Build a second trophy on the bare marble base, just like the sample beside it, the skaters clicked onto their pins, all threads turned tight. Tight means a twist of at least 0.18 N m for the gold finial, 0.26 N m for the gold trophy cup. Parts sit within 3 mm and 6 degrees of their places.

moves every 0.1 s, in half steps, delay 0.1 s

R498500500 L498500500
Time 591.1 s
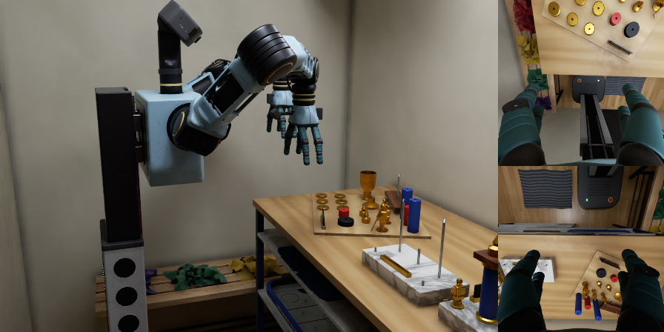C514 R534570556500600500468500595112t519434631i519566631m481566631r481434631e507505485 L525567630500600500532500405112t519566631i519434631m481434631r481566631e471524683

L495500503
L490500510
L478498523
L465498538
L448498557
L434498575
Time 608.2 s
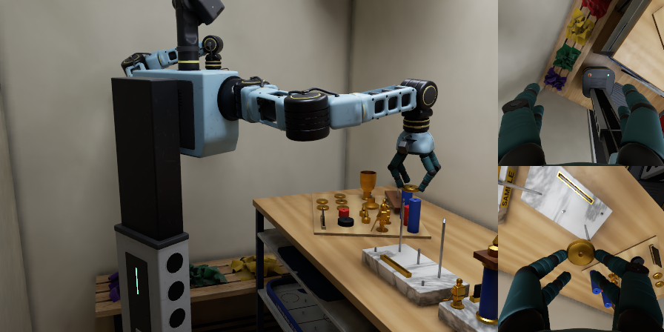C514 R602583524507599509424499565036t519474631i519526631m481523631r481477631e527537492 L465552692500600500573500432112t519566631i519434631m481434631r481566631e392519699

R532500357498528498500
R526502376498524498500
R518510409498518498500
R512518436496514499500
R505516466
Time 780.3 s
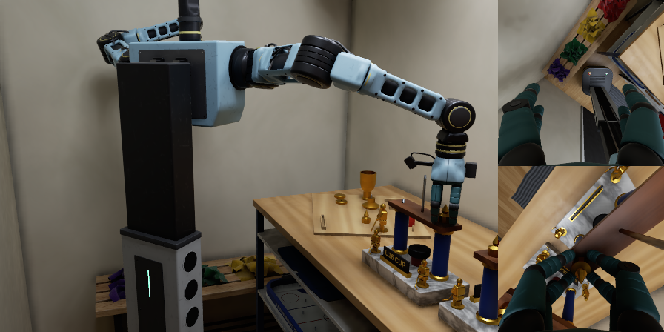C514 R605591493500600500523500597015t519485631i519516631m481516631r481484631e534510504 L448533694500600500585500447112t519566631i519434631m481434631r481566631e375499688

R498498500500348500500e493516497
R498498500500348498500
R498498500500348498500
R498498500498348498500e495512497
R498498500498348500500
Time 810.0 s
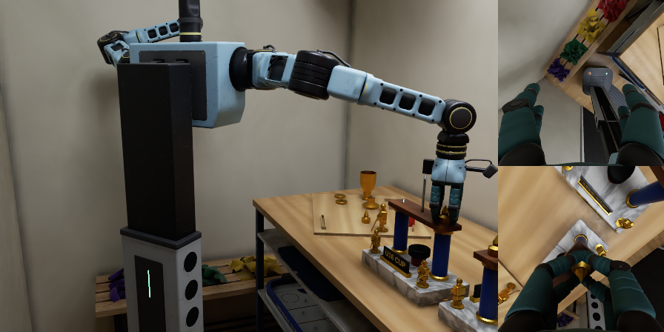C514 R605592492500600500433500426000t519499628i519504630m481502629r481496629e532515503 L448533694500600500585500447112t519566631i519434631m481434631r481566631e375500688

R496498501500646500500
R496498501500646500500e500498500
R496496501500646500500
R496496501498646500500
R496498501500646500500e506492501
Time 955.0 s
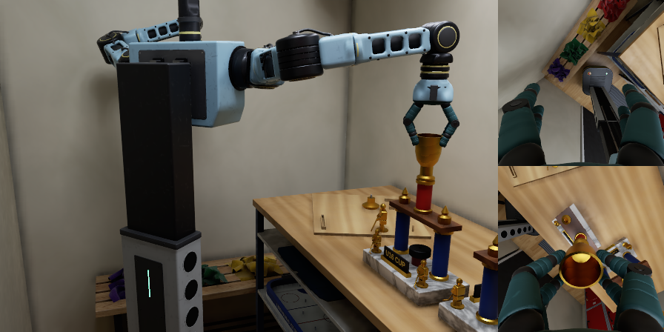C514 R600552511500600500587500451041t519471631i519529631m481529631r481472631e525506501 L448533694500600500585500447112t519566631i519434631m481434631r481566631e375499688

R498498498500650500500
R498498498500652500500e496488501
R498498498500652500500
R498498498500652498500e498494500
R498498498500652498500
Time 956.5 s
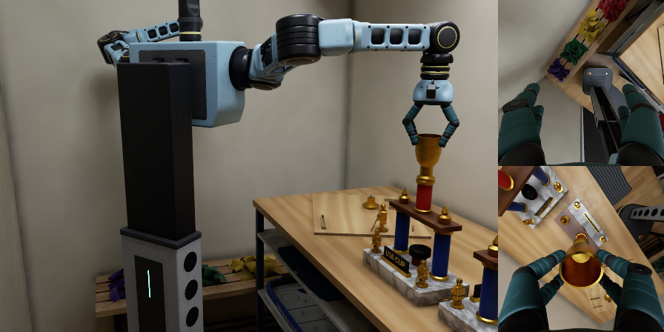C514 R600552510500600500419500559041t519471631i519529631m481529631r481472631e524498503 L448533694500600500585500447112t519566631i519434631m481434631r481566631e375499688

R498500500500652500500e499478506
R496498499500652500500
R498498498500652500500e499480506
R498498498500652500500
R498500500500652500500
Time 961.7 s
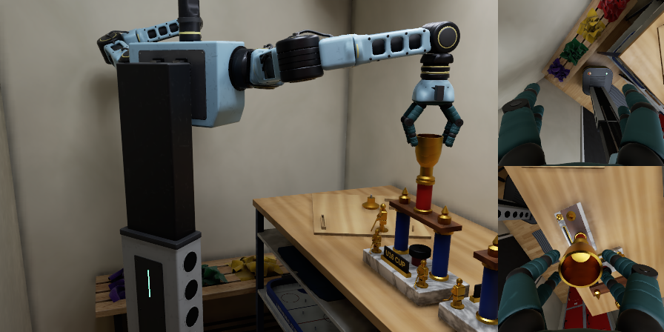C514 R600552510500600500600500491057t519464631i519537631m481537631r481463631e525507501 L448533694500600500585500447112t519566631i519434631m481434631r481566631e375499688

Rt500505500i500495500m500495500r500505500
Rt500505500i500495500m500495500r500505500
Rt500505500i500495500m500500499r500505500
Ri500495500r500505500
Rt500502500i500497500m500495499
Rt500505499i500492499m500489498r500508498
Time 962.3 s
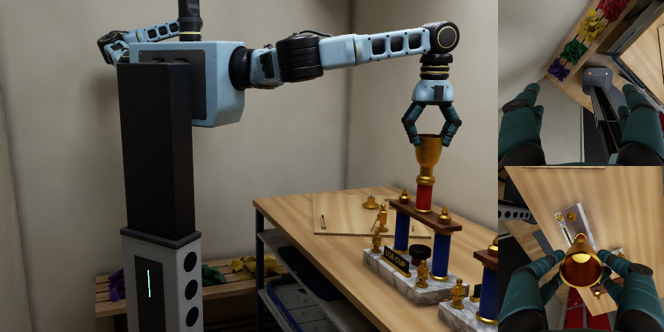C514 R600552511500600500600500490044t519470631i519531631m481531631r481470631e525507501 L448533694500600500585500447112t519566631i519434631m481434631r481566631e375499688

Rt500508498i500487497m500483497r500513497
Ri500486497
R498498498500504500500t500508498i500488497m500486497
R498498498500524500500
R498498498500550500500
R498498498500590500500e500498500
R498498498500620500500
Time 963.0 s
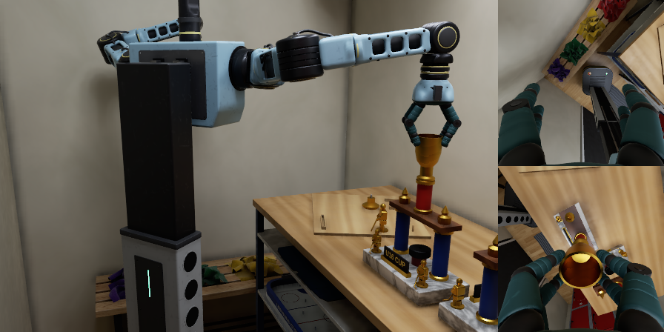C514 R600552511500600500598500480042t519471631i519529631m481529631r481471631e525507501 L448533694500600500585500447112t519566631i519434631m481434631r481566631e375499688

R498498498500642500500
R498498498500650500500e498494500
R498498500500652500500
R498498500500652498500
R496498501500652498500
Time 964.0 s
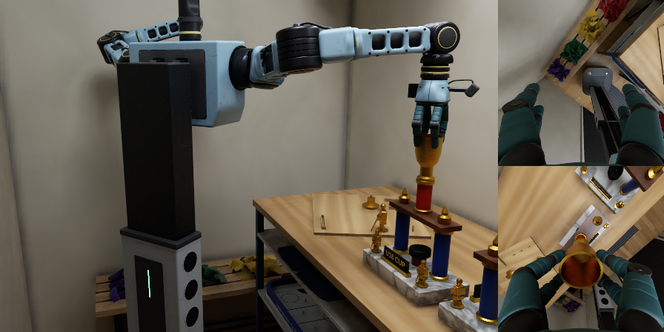C514 R600552510500600500429500429042t519471631i519529631m481529631r481471631e524502502 L448533694500600500585500447112t519566631i519434631m481434631r481566631e375499688

R498498500500652500500
R498498500500652500500e496484503
R498498500500652500500
R498500500500652500500e498486502
R498498500500652500500
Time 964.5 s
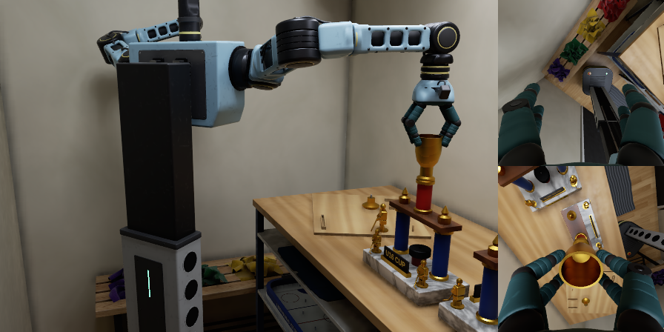C514 R600552510500600500405500530042t519471631i519529631m481529631r481471631e524499502 L448533694500600500585500447112t519566631i519434631m481434631r481566631e375499688

R498498500500652500500
R498498500500652500500e499478506
R498500500500652500500
R498500500500652500500e499480506
R498498500500652500500
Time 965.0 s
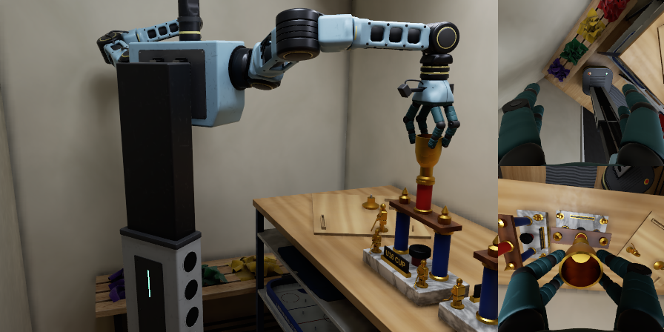C514 R600552511500600500482500598042t519471631i519529631m481529631r481471631e524494504 L448533694500600500585500447112t519566631i519434631m481434631r481566631e375499688

R498498498500652500500
R498500498500648500500e502474510
R498500498500626500500
R498498498500600500500t500506499i500492498m500490498r500509498
R498498498500562500500t500502500i500497500m500497500r500503500
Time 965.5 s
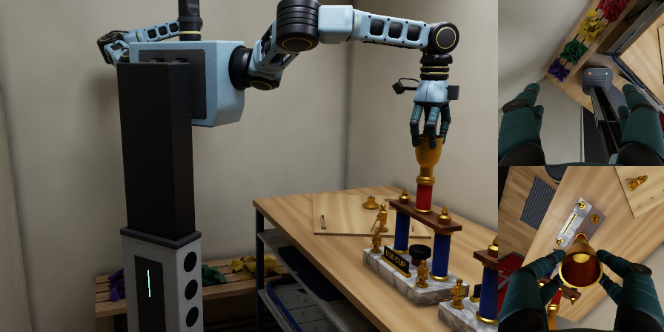C514 R600552511500600500574500567042t519471631i519529631m481529631r481471631e524489506 L448533694500600500585500447112t519566631i519434631m481434631r481566631e375499688

Rt500499500i500501500m500501500r500499500
Rt500497500i500503500m500503500r500497500
Rt500495500i500505500m500505500r500495500
Rt500493500i500507500m500507500r500492500
R498500500i500507500m500505500r500494500
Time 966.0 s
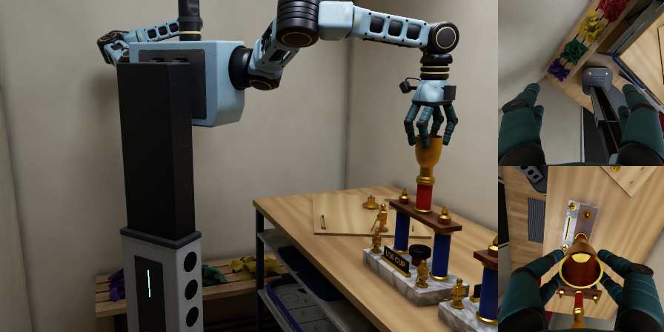C514 R600552510500600500586500551049t519467631i519533631m481533631r481467631e524488506 L448533694500600500585500447112t519566631i519434631m481434631r481566631e375499688

Rt499497500i500504500
R498500500502496500500r500499500
R498498500500476500500
R498498498500448500500e499516494
R498498500500410500500
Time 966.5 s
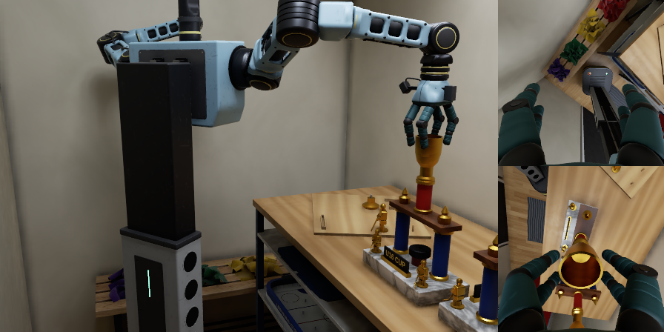C514 R600552511500600500583500556058t518463631i519537631m481537631r481463631e524488506 L448533694500600500585500447112t519566631i519434631m481434631r481566631e375499688

R498500498500380500500
R498500500500360500500e500526490
R498500498500352500500
R498498500500348500500e500530490
R498498498500348500500
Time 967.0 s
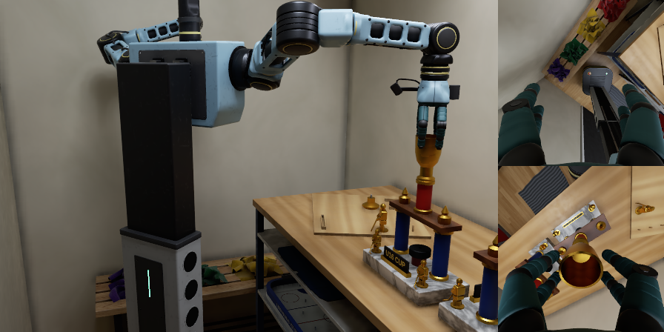C514 R600552511500600500508500600058t518463631i519537631m481537631r481463631e524494504 L448533694500600500585500447112t519566631i519434631m481434631r481566631e375499688

R498498500500348500500
R498498498500348500500e501524494
R498498500500348500500
R498498500500348498500
R498500500500348498500e499522494
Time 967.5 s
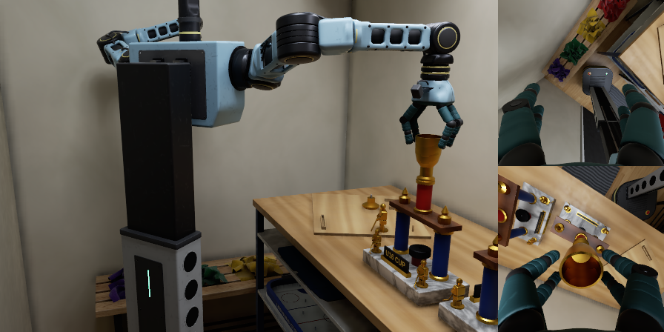C514 R600552510500600500415500553058t518463631i519537631m481537631r481463631e524499502 L448533694500600500585500447112t519566631i519434631m481434631r481566631e375499688

R498500498500348498500
R498500498500348500500
R498498498500350500500e504518497
R498498500500350500500
R498498500500348500500
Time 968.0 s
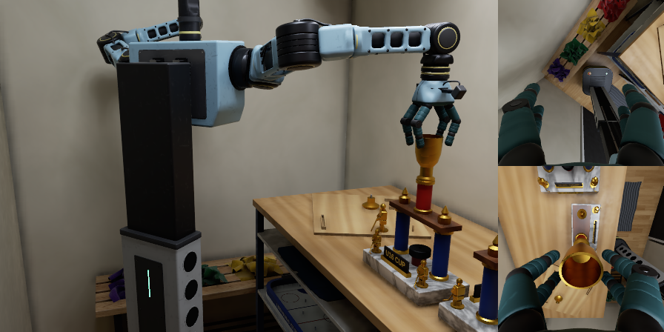C514 R600552510500600500409500460058t518463631i519537631m481537631r481463631e524501502 L448533694500600500585500447112t519566631i519434631m481434631r481566631e375499688

R498498498500348498500e502516498
R498498498500348498500
R498500500500348498500
R498500500500348500500e504512499
R498500498500348500500
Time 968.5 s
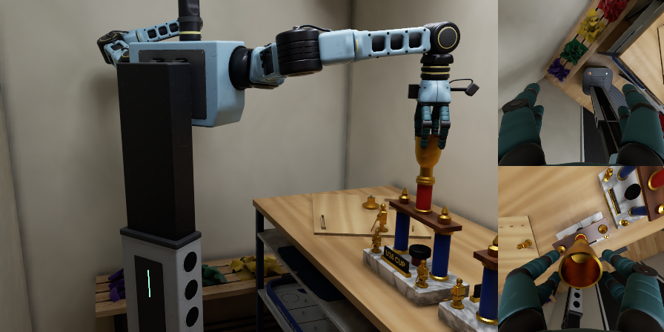C514 R600552510500600500493500400058t518463631i519537631m481537631r481463631e524504501 L448533694500600500585500447112t519566631i519434631m481434631r481566631e375499688

R498498498500348500500e500516498
R498498498500348500500
R498498500500352500500
R498498500500374500500e502508500
R498500500500400500500
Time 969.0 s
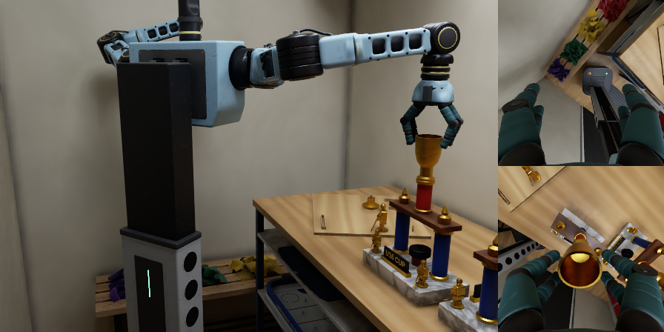C514 R600552510500600500590500456058t518463631i519537631m481537631r481463631e525507501 L448533694500600500585500447112t519566631i519434631m481434631r481566631e375499688

R498500500500440500500
R496500501500470500500
hold
hold
R498498498
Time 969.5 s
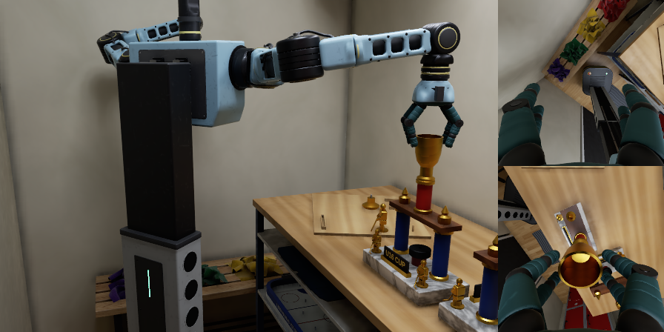C514 R600552510500600500600500491058t518463631i519537631m481537631r481463631e525507501 L448533694500600500585500447112t519566631i519434631m481434631r481566631e375499688

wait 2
R498498500
Rt500510500i500490500m500495500r500510500
hold
Rt500505500i500495500m500495500r500505500
Rt500499500i500495500m500495500r500505500
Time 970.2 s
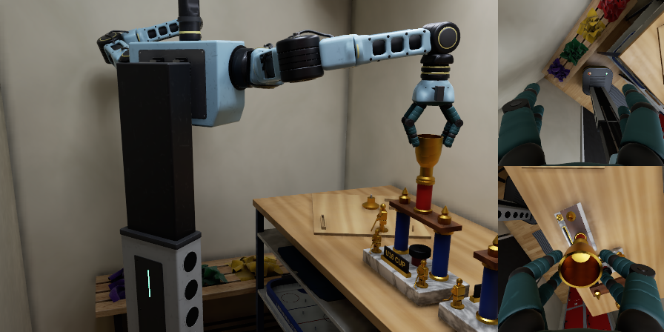C514 R600552510500600500600500490045t518469631i519531631m481534631r481469631e525507501 L448533694500600500585500447112t519566631i519434631m481434631r481566631e375499688

Ri500501500m500495500r500500499
Ri500499500m500495500
R498498498t500504500i500496500r500505499
Rt500508499i500490498m500493498r500512498
Rt500511498i500486497m500489497r500516497
Ri500486497m500488497
R498498500500510500500t500508498
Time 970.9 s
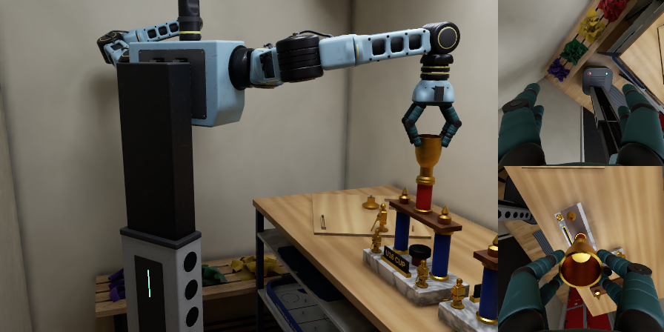C514 R600552510500600500600500490043t518470631i519530631m481528631r481471631e525507501 L448533694500600500585500447112t519566631i519434631m481434631r481566631e375499688

R498498500500532500500
R498498500500564500500e498496500
R498498500500598500500
R498498500500622500500e498494500
R498498500500636500500
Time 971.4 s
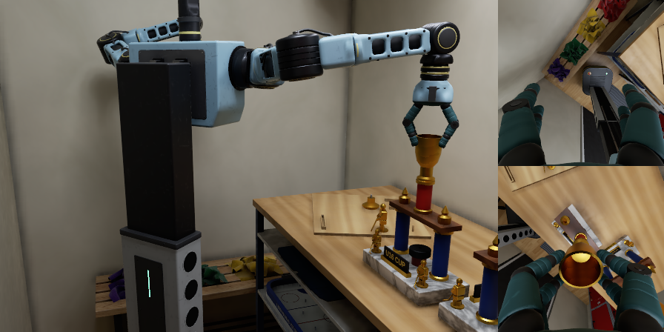C514 R600552510500600500584500446043t519471631i519530631m481528631r481471631e525506501 L448533694500600500585500447112t519566631i519434631m481434631r481566631e375499688

R500498500500642500500e498496500
R500498498500642500500
R500498498500642500500
R500498498500642500500e502490502
R500498498500644500500
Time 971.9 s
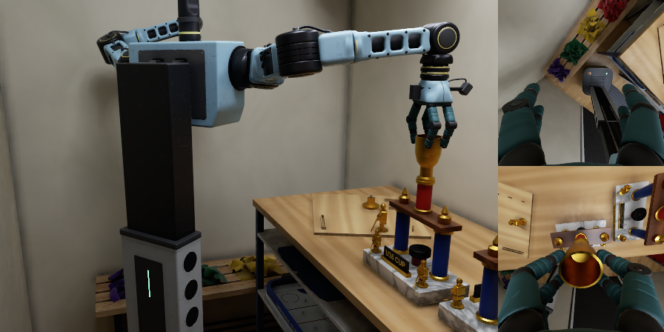C514 R600552510500600500498500400043t519471631i519529631m481528631r481471631e524504501 L448533694500600500585500447112t519566631i519434631m481434631r481566631e375499688

R500498498500644500500
R500498498500644500500e500488502
R500498498500642500500
R500498498500642500500e500490502
R500498498500642500500
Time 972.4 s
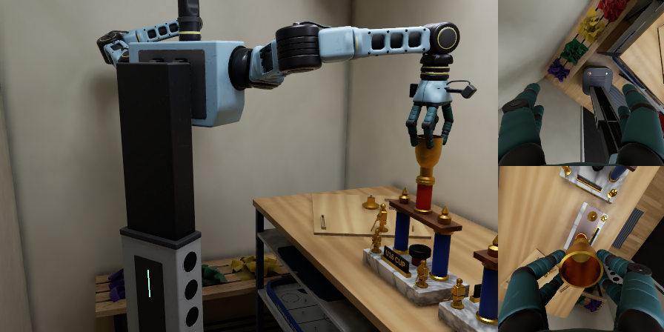C514 R600552511500600500414500449042t519471630i519529631m481528631r481471631e524502502 L448533694500600500585500447112t519566631i519434631m481434631r481566631e375499688

R498498498500644500500e498486502
R498498498500644500500
R498498498500644500500e498486502
R498498498500642500500
R498498498500642500500
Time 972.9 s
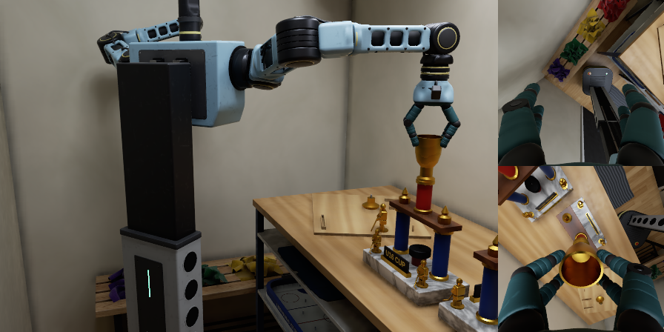C514 R600552511500600500412500547042t519471630i519529631m481529631r481471631e524499502 L448533694500600500585500447112t519566631i519434631m481434631r481566631e375499688

R498498498500642500500e497480505
R498498498500630500500
R498498498500608500500
R498498498500576500500
R498498498500544500500
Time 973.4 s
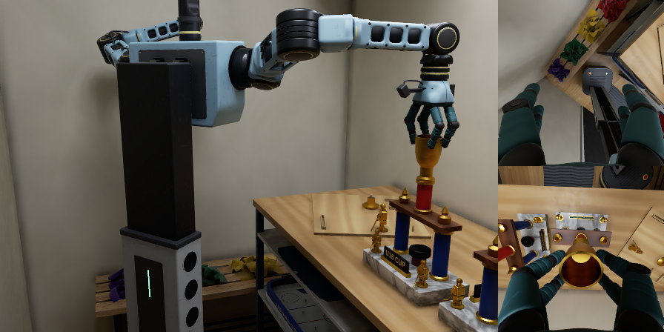C514 R600553510500600500477500597041t519472630i519528631m481529631r481472631e524495503 L448533694500600500585500447112t519566631i519434631m481434631r481566631e375499688

hold
hold
hold
hold
hold
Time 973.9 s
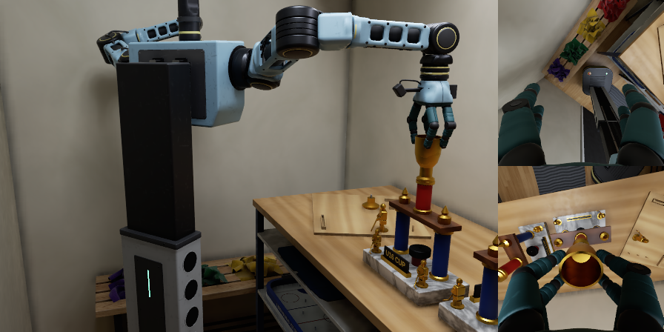C514 R600553510500600500485500599041t519472630i519528631m481529631r481472631e524494503 L448533694500600500585500447112t519566631i519434631m481434631r481566631e375499688

hold
hold
R500498500500512500500
R500498500500526500500e500502500
R500498500500544500500
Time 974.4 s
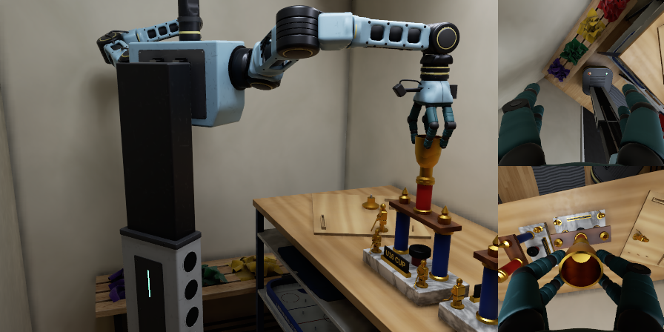C514 R600553510500600500491500600041t519471630i519528631m481529631r481472631e524494504 L448533694500600500585500447112t519566631i519434631m481434631r481566631e375499688

R500498500500556500500
R498498500500564500500i501488497r501511498
R498498500500568498500
R498498500500562498500
R498498500500552500500e498494502
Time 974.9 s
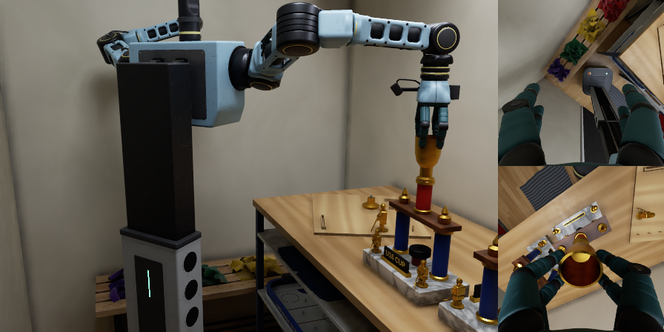C514 R600553510500600500530500595042t518470630i519528631m481529631r481473631e524492504 L448533694500600500585500447112t519566631i519434631m481434631r481566631e375499688

R498498500500536500500
hold
hold
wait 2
Rt500504500i500494499m500494499r500505499
Rt499500500i500501500m500501500r500501500
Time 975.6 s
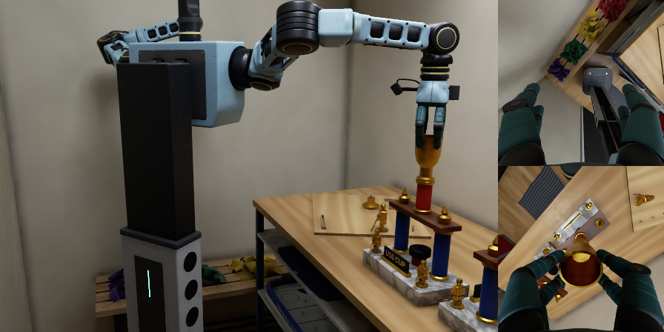C514 R600553510500600500542500591043t518470630i519528631m481529631r481473631e524492504 L448533694500600500585500447112t519566631i519434631m481434631r481566631e375499688

Rt500498500i500502500m500502500r500498500
Rt500496500i500504500m500504500r500496500
Rt501494500i500506500m500507500r500491500
Rt501494500i500507500r500490500
Rt500498500i500505500
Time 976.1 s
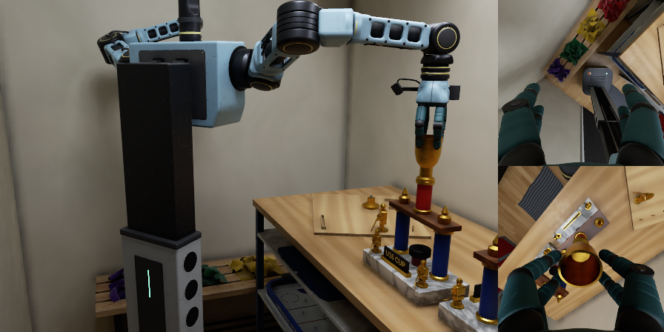C514 R600552510500600500544500590056t519463631i519535631m481534631r481465631e524492504 L448533694500600500585500447112t519566631i519434631m481434631r481566631e375499688

Ri500502500m500503500r500497500
R498492498
R498478498r500501500
R495458505
R487438517500498500500
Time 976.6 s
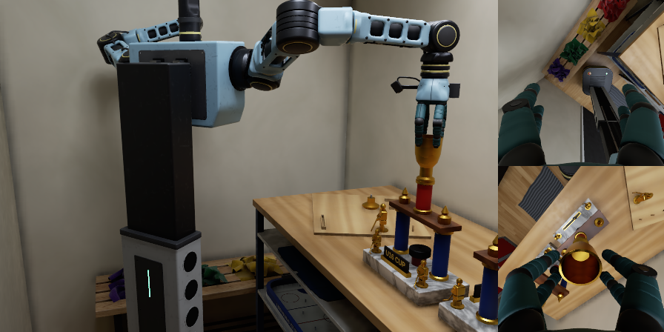C514 R600550510500600500545500589058t518463631i519537631m481537631r481462631e524491505 L448533694500600500585500447112t519566631i519434631m481434631r481566631e375499688

R475440540500496500500t500505500i500495500m500495500r500505500
R458458566500492500500e474504493
R450494596502488500500t500505500i500495500r500505500e478534482
R449532623502484500500t500505500i500495500m500495500r500505500e493560477
R465566638502482502500t500501500i500498500m500499500r500502500e524554487
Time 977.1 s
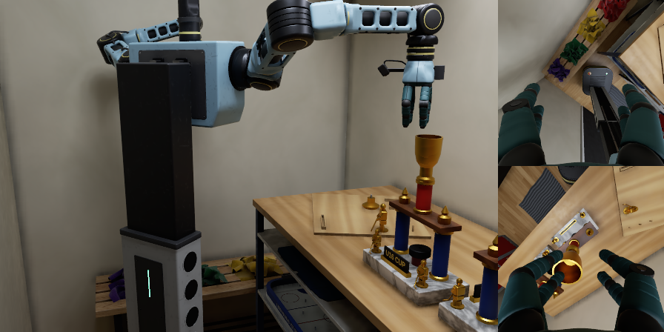C514 R593544525501600499539500592048t518468631i519532631m481532631r481467631e519493503 L448533694500600500585500447112t519566631i519434631m481434631r481566631e375499688

R489592645500480502500t500504500i500493499m500493500r500507499e557540501
R517606645500480502500t500501500i500498500m500498500r500503500
R539612643502478500500t500503500i500495499m500495500r500505499
R552616643502478500500t501500500i500501500m500501500r500499500
R553616640502476500500i500501500m500501500r500499500
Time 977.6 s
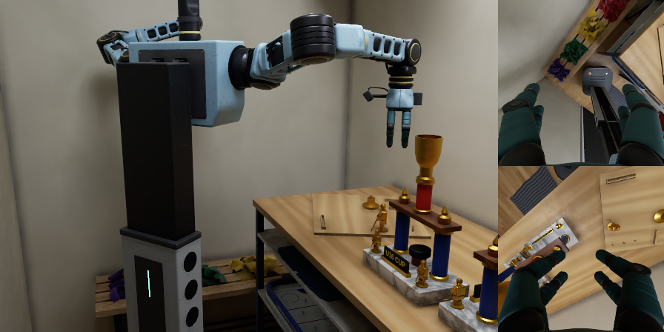C514 R596564554500600499526501597040t518471631i519528631m481528631r481472631e537499507 L448533694500600500585500447112t519566631i519434631m481434631r481566631e375499688

R544616634502478500500
R528616625502482500500
R516616607504486497500
R505616583502490498500t499500500
R501614555
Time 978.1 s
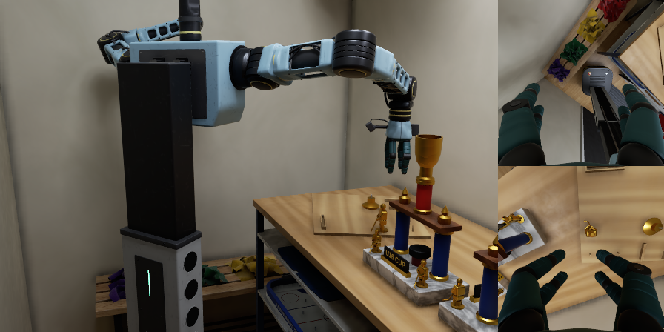C514 R603588578499600499514501599042t519471631i519529631m481529631r481471631e560507522 L448533694500600500585500447112t519566631i519434631m481434631r481566631e375499688

R498610529502496498500
R496594511
R496572503
R498544500
R498522498
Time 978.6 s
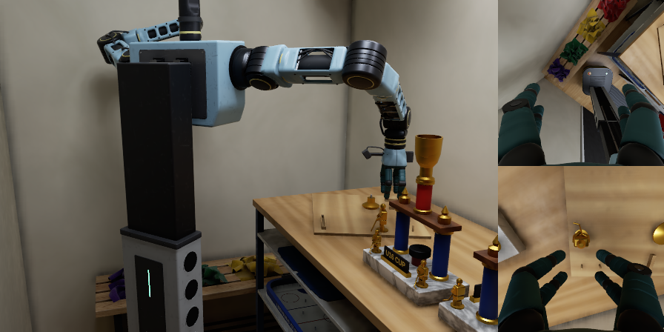C514 R603606582499600500512501599042t518471631i519529631m481529631r481471631e565512528 L448533694500600500585500447112t519566631i519434631m481434631r481566631e375499688

hold
hold
hold
R496510501
R496524501500498500500
R496544501
